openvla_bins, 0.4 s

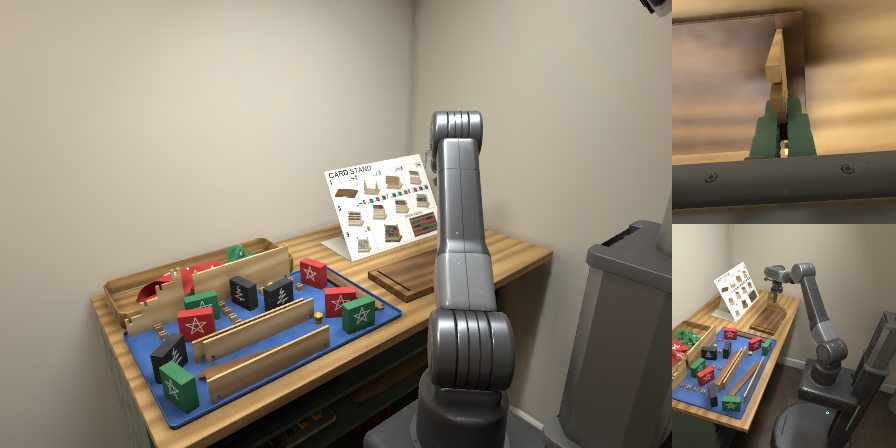R 360 26 1325, 2 93 36, 84 -21 50, 6. Base. Camera 618, -2 -93 -36

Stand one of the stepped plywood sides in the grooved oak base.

128 136 131 128 128 128 1 128 128 128
